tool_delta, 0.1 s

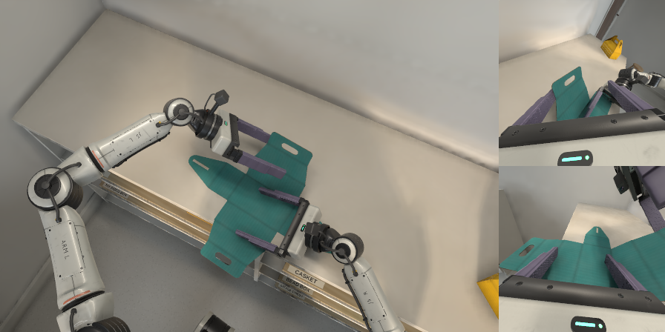R 4 979 286, -83 36 43, 46 0 89, 118. L 59 874 399, 86 48 -19, 9 -50 -86, 128. Base. Camera 996, 0 92 39, 100 0 0

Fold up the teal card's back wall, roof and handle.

R495500502500498500500 L490521490499490516500 B500500500
